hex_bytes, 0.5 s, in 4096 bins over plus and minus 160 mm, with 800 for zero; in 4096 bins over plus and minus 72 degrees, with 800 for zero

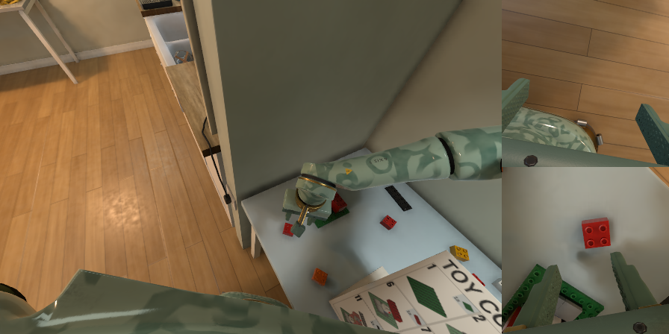R 140 551 216, 1 100 1, -97 1 24, 52. L -331 850 -145, -33 93 -15, -40 0 92, 110. Base. Camera 1363, 0 81 59, 100 0 0

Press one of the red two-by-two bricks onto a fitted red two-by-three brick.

8A58B099780580D87087F800800800800800800000800800800
